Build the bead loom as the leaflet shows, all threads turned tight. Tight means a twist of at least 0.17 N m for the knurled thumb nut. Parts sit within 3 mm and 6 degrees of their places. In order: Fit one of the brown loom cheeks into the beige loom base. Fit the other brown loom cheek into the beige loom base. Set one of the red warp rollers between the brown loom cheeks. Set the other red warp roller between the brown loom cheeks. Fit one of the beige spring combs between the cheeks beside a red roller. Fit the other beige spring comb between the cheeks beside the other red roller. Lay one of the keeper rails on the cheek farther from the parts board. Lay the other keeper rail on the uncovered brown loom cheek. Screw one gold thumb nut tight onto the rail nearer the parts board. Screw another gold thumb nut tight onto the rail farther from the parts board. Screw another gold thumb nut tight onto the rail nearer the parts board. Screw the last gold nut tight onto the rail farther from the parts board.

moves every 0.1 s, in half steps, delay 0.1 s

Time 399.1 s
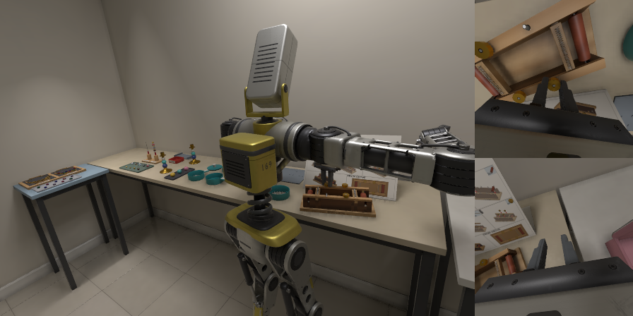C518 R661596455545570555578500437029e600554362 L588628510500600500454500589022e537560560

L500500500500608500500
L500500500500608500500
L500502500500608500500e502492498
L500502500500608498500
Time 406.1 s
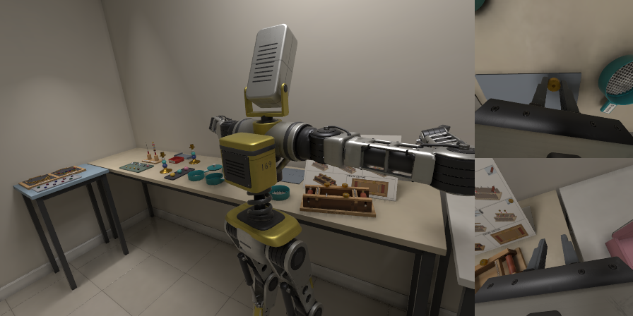C518 R661596455545570555578500437029e600554362 L533637584500600500432499574024e466556579

L551484392498476500500e553494511
L551484392498476500500
L552484394500476500500
L552484394500476500500
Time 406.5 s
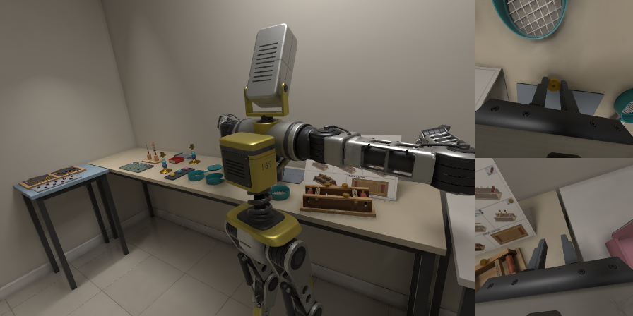C518 R661596455545570555578500437029e600554362 L545633561500600501421499561024e480556582

L551484392498476500500e592498498
L551484392498476500500
L550482394500476500500
L550482394500476500500
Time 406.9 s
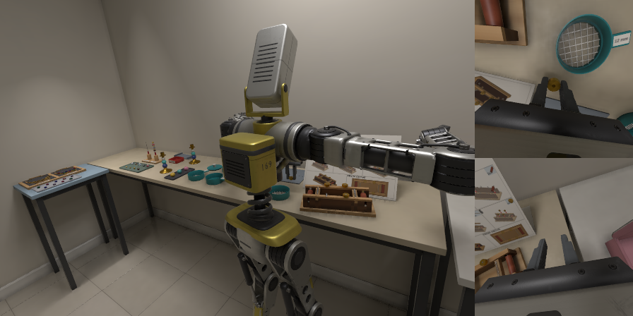C518 R661596455545570555578500437029e600554362 L554630540499600500412499548024e495556581

L550484394498478500500
L552484394498478498500e603504456
L552484394500476498500e603498446
L550482394500476500500
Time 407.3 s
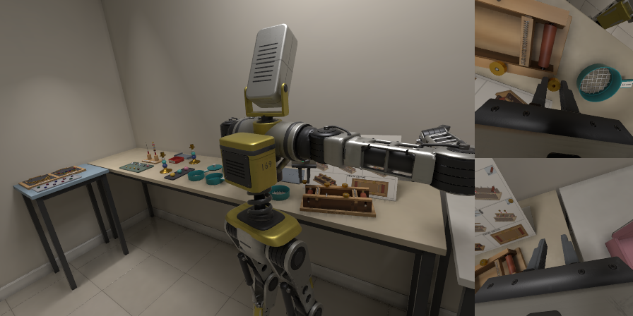C518 R661596455545570555578500437029e600554362 L567626514500600500405500530024e524557570

L550482394498476500500
L549484398498478500500
L540488416500482500500
L527490440500488498500
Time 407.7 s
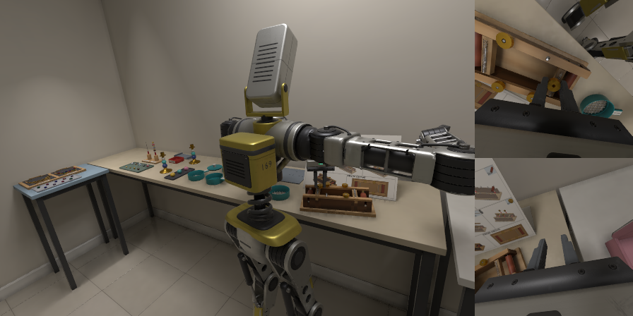C518 R661596455545570555578500437029e600554362 L577623493499600500401499514024e542559555

L514494470498494498500
hold
hold
hold
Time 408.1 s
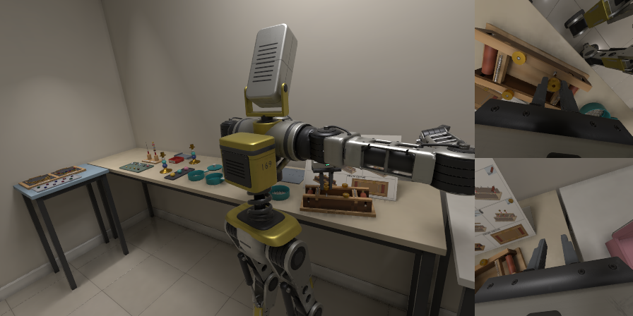C518 R661596455545570555578500437029e600554362 L579622489500600500401500512024e544559552

L498508491
L497516483
L499520485
L499518496
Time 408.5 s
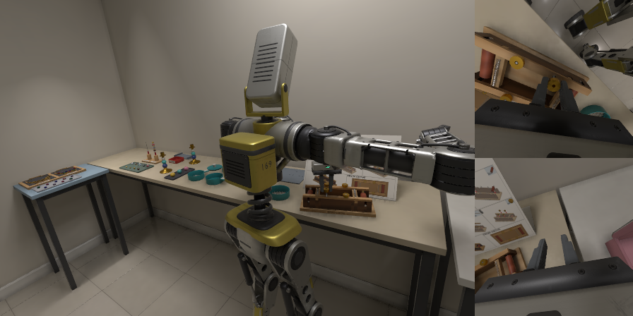C518 R661596455545570555578500437029e600554362 L579625487500600500401500512024e545561550

L500518500e503502495
L500516500
L500510500
hold
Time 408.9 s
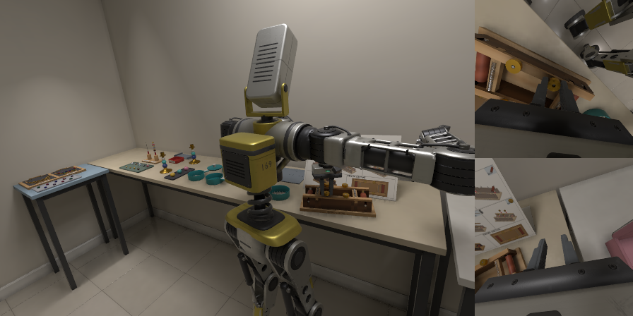C518 R661596455545570555578500437029e600554362 L579627487500600500401500512023e545561550

hold
L500504500500546500500
L500504500500592500500
L500504500500610500500
L500504500500614500500e502488498
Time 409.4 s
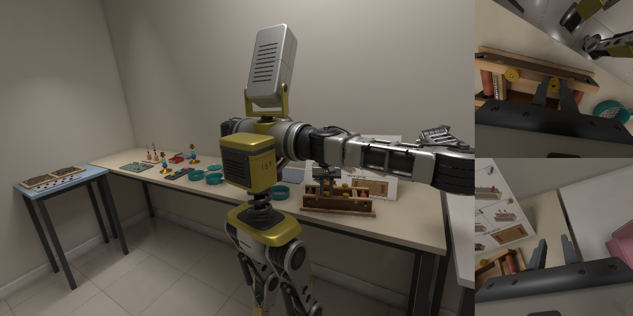C518 R661596455545570555578500437029e600554362 L579627487500600500410500543022e546561550

L500504500502614500500
L500504500502614500500
L500504500500614500500
L500504502500614500500
